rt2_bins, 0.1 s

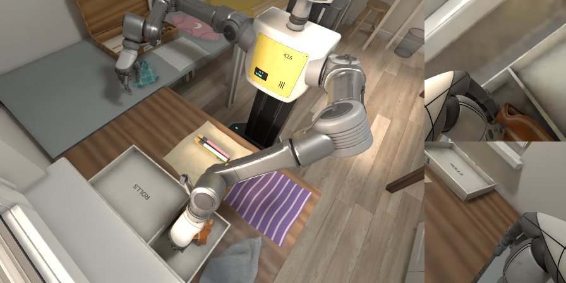R 520 -451 124, 0 0 -100, 96 26 0, 31, tips 13 18 134, 16 84 135, 7 47 80, -11 43 71. L 808 131 50, -11 -1 -99, -99 -2 11, 1, tips 18 -46 132, 24 -63 135, 6 -63 134, -11 -60 132. Base. Camera 881 251 774, -46 -32 -83, -64 77 6

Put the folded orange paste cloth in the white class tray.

0 128 128 128 128 128 128 180 128 128 128 128 128 128 128 128 128 128 128 128 132 128 125 129 130 127 255 128 128 128 128 128 128 128 128 128 128 128 128 128 128 128
